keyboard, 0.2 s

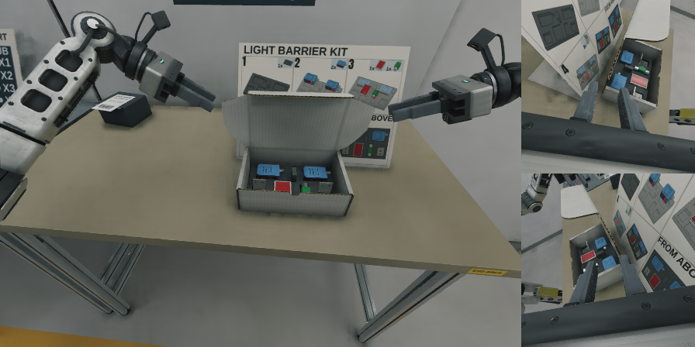R 274 204 412, -89 41 20, 28 14 95, 32. L -112 201 455, 82 57 9, 11 0 -99, 30. Base. Head 10 42. Camera 394, 0 67 74, 100 0 0

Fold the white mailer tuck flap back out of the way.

R> r2 w8 i4 q1 l9 x3
